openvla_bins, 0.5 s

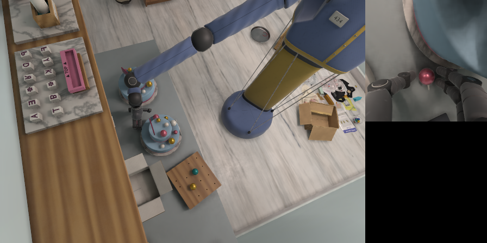R -290 2 1285, -11 49 86, -1 87 -50, 46, tips 0 -35 177, 15 33 179, -15 33 179. Base. Camera 1262, 7 -33 -94

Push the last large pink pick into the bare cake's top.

128 128 128 128 128 128 54 128 134 128 128 122 128 128 122 128 128 128 128
